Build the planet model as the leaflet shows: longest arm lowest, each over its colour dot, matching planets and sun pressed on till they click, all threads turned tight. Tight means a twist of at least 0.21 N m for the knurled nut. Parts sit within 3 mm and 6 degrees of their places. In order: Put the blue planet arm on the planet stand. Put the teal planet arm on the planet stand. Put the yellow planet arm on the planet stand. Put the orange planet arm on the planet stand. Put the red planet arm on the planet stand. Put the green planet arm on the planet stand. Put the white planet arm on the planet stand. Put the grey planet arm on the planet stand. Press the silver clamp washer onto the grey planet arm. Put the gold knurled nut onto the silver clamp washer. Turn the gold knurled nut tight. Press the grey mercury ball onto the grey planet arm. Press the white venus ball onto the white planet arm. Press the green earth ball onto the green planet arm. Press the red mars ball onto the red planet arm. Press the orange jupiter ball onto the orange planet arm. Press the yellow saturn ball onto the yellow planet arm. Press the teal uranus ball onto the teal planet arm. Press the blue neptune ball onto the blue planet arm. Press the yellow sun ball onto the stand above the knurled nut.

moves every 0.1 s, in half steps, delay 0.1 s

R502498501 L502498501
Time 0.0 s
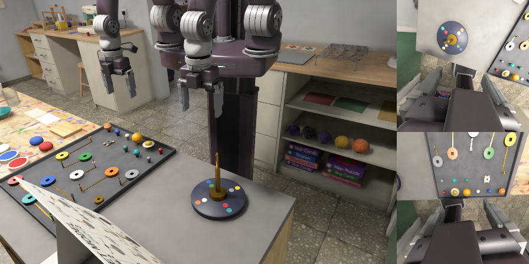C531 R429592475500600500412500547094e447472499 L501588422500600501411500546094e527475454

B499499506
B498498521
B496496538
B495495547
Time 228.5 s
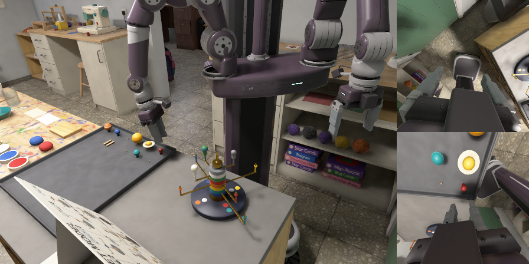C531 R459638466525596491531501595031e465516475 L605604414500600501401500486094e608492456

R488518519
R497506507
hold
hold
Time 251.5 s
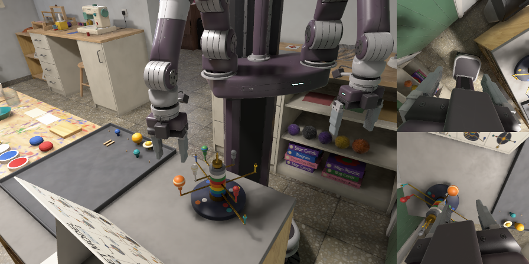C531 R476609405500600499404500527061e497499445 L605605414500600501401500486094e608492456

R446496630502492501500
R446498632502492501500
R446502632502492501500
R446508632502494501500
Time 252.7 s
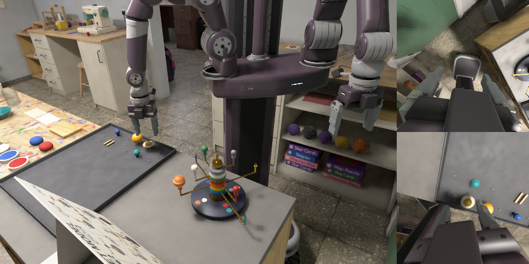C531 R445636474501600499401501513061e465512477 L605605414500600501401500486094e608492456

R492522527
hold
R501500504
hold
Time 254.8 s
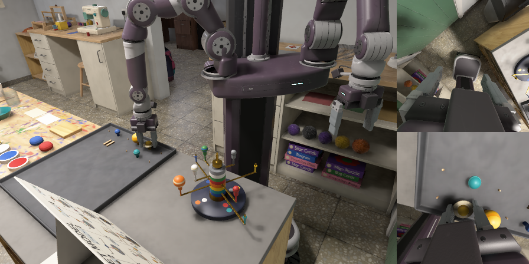C531 R445650476500600500401500512045e459524478 L605605414500600501401500486094e608492456

hold
hold
hold
hold
R502484500
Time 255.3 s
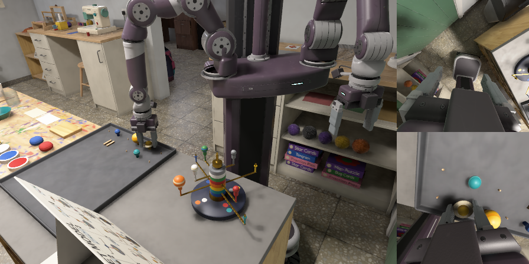C531 R445650476500600500401500512045e458524478 L605605414500600501401500486094e608492456

R502466500
R507436496
R516412490500502500500
R537396475
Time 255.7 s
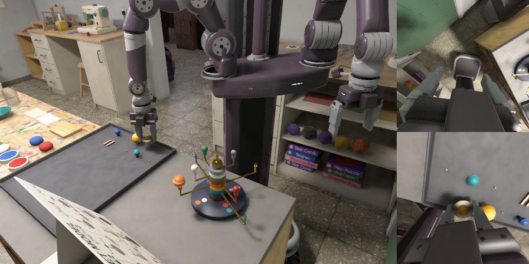C531 R446638475499600500401499513045e465514477 L605605414500600501401500486094e608492455

R560394457500504498500
R583410442500504498500
R599430430500506498500
R610458423499506496500
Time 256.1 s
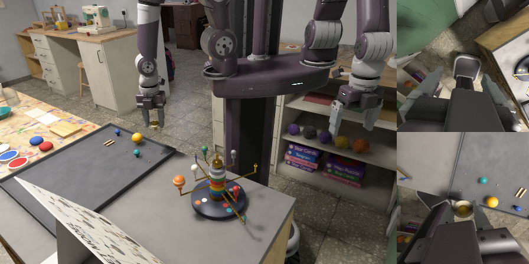C531 R461619464498600501401498516045e484496472 L605605414500600501401500486094e608492455

R613480420497506497500
R615494420497506497500
R615498420497506497500
R617500420497506497500
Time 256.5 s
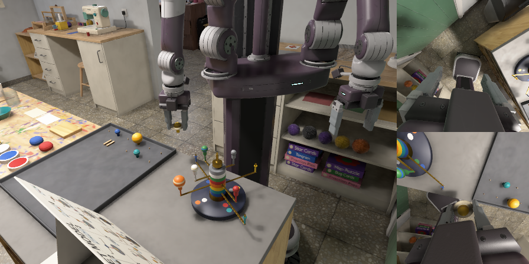C531 R484617448498600501402498521045e498493462 L605605414500600501401500486094e608492456

R619500419497506497500
R617500420
R619500421499506494500
R619500421499506494500
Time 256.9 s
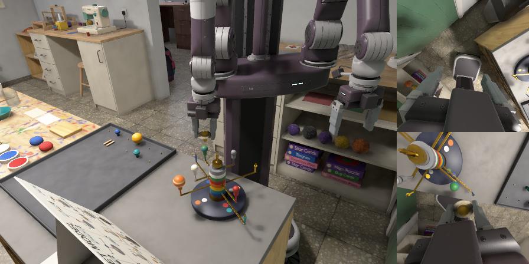C531 R507617431498600501403498524045e513494453 L605605414500600501401500486094e608492456

R617500422499508496500
R610510427497506497500
R600520434497506497500
R573528452
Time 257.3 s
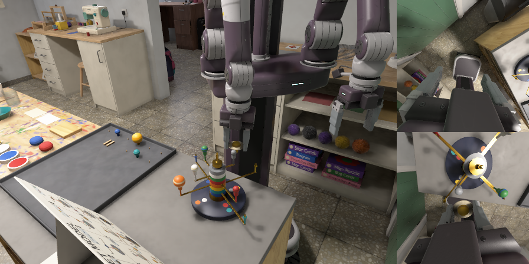C531 R530619416498600500404498529045e526499444 L606605414500600501401500486094e608492456

R545528471499502496500
R522520487
hold
hold
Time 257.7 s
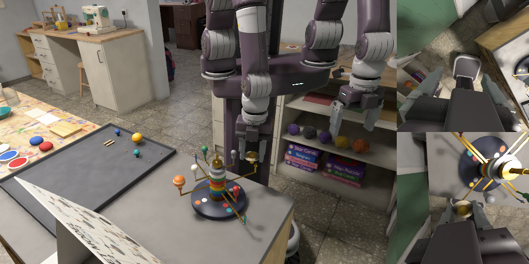C531 R536623411500600500404500530045e530503439 L606605414500600501401500486094e608492456

hold
R511502512
R519504520
R521504522
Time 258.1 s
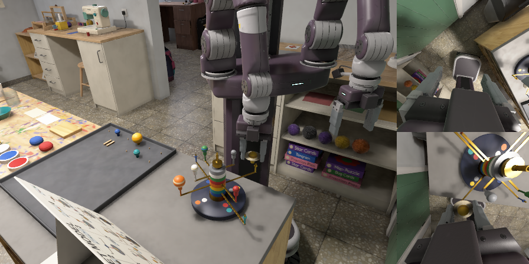C531 R538624414500600500404500530045e531503440 L605605414500600501401500486094e608492456

R517504519
R509510512
R503516505
R500518502
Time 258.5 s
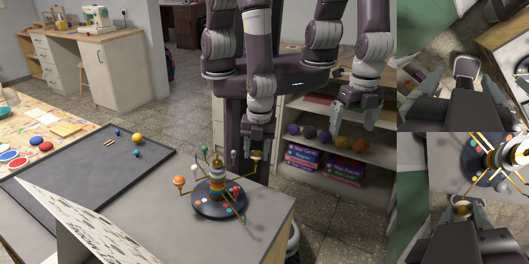C531 R540626416500600500404500530045e533504440 L606605414500600501401500486094e608492456

R499514502
hold
R499506502
hold
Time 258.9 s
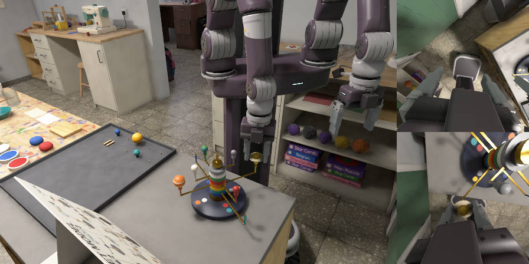C531 R540627416500600500404500530045e533505439 L606605414500600501401500486094e608492455

hold
R501504504
R499502504
hold
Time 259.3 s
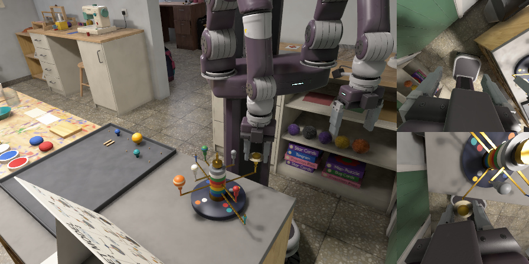C531 R540627416500600500404500530045e533505439 L606605414500600501401500486094e608492455

R497502503
hold
R496502501
R496502499
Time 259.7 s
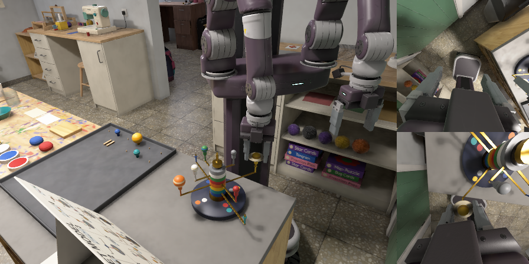C531 R540627416500600500404500530045e533505439 L606605414500600501401500486094e608492456

R497502497
R501500498
hold
R502496501
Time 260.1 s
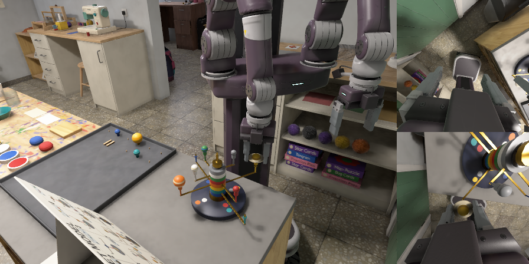C531 R540628415500600500404500530045e533506439 L606605414500600501401500486094e608492456

R505498503
R503498503
R503498505
hold
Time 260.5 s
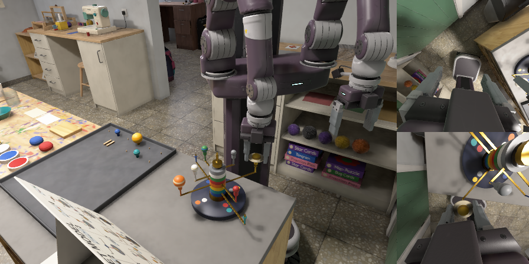C531 R540628416500600500404500530045e533505439 L605605414500600501401500486094e608492456

R501498506
R501498504
R500498502
R500498500
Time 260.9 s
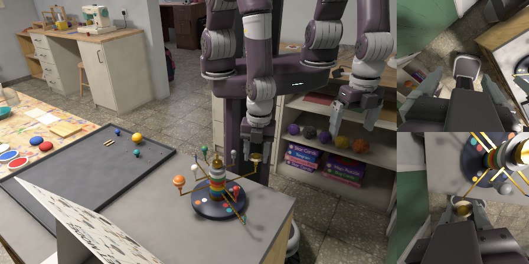C531 R540628416500600500404500530045e533505439 L605605414500600501401500486094e608492456

hold
hold
R500508502
R500516502
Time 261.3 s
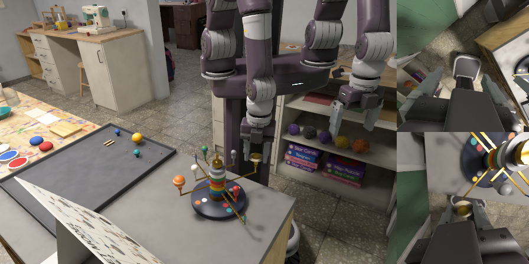C531 R540628416500600500404500530045e533506438 L606605414500600501401500486094e608492456

R500516502
R501514504
R499514504
R501514504
